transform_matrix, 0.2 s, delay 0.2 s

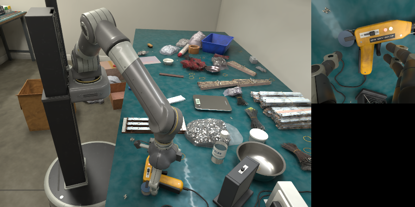R 261 -600 65, 4 7 -100, 64 76 8, 105, tips 0 -65 176, 30 63 178, 0 63 178, -30 125 157. Base. Camera 40 -1093 727, 30 79 -54, 95 -32 5
matrix: -0.767 0.641 0.037 0.261 0.641 0.764 0.071 -0.600 0.017 0.078 -0.997 0.065; gripper: 0.105; thumb: 0.000 -0.065 0.176; index: 0.030 0.063 0.178; middle: 0.000 0.063 0.178; ring: -0.030 0.125 0.157
base: 0.000 0.000 0.000

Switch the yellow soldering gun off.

matrix: -0.767 0.641 0.039 0.196 0.642 0.763 0.075 -0.586 0.019 0.082 -0.996 0.070; index: 0.030 0.064 0.178; middle: 0.000 0.064 0.178; ring: -0.030 0.124 0.157
